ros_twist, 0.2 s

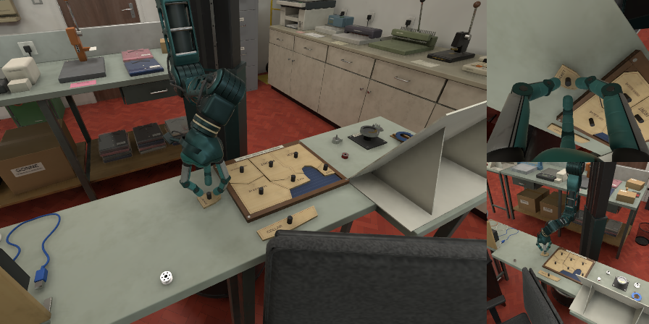R 345 188 44, 0 0 -100, -82 58 0, 29, tips 0 -23 153, 20 12 153, -20 11 153. Base. Camera 750 432 463, -75 -28 -60, -33 94 -3

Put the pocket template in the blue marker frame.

twist: {linear: {x: -0.001, y: -0.005, z: -0.046}, angular: {x: 0.00, y: 0.00, z: 0.00}}
gripper: {position: 0.018}
thumb: {thumb_x: 0.000, thumb_y: 0.024, thumb_z: 0.000}
index: {index_x: -0.029, index_y: -0.019, index_z: 0.002}
middle: {middle_x: 0.025, middle_y: -0.015, middle_z: 0.002}
cmd_vel: {linear: {x: 0.000, y: 0.000}, angular: {z: 0.00}}
